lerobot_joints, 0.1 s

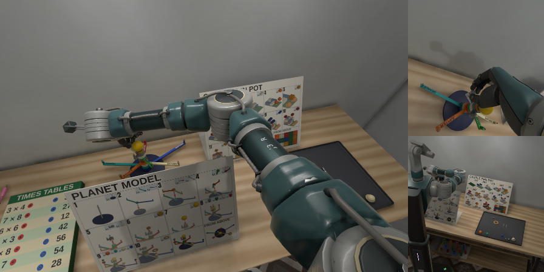R joints 75 12 -93 78 41 -85 99, 627 36 153, -1 1 -100, 89 -45 -2, 6, tips 16 37 125, 24 59 125, 6 57 125, -10 41 60, -21 40 55. Torso joints 751. Base. Head -24 50. Camera 125 -33 708, 59 -26 -77, -41 -91 0
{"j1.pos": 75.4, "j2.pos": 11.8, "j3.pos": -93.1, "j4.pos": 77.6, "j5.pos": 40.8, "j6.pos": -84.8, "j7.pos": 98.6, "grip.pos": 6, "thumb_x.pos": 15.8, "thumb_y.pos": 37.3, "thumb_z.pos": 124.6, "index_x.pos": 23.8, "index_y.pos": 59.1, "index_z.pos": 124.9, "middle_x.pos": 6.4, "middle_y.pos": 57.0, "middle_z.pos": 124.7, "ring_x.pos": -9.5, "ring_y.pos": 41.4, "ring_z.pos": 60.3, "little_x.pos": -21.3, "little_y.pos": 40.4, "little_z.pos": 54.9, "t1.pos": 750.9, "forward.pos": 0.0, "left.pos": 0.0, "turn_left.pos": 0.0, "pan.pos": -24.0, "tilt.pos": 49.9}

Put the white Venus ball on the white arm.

{"j1.pos": 74.8, "j2.pos": 11.6, "j3.pos": -93.4, "j4.pos": 77.2, "j5.pos": 40.4, "j6.pos": -84.3, "j7.pos": 98.8, "grip.pos": 0, "thumb_x.pos": 16.8, "thumb_y.pos": 52.3, "thumb_z.pos": 119.6, "index_x.pos": 22.8, "index_y.pos": 51.1, "index_z.pos": 122.9, "middle_x.pos": 5.4, "middle_y.pos": 49.9, "middle_z.pos": 121.7, "ring_x.pos": -10.5, "ring_y.pos": 42.4, "ring_z.pos": 58.3, "little_x.pos": -21.3, "little_y.pos": 40.4, "little_z.pos": 52.9, "t1.pos": 750.8, "forward.pos": 0.0, "left.pos": -0.1, "turn_left.pos": 0.0, "pan.pos": -24.0, "tilt.pos": 49.9}
